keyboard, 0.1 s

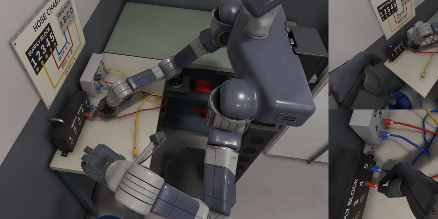R -265 860 626, -66 65 -38, 10 57 81, 0, tips 14 38 126, 18 53 126, 6 44 70, -10 41 62, -22 40 57. L -107 585 267, 1 96 27, 84 14 -52, 96, tips 15 12 123, 21 -106 124, 4 -106 125, -13 -107 122, -28 -104 102. Base. Camera 909, 4 79 61, 100 -5 0

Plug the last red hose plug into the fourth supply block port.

R> thumb -1 -5 1 index -1 5 2 little 0 0 1
